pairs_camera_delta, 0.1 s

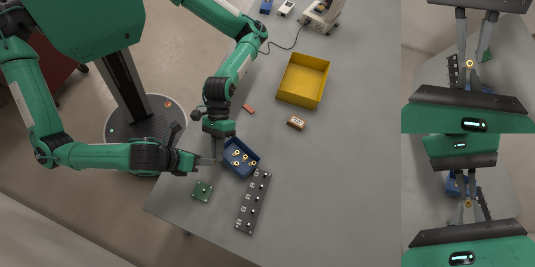R 18 82 753, 76 11 64, 63 13 -77, 24. L 53 72 776, 0 97 26, -54 -22 81, 11. Camera 856, -3 -47 -88

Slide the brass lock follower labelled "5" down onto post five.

R: position x=+7 y=+1 z=+6 | L: grip=-11
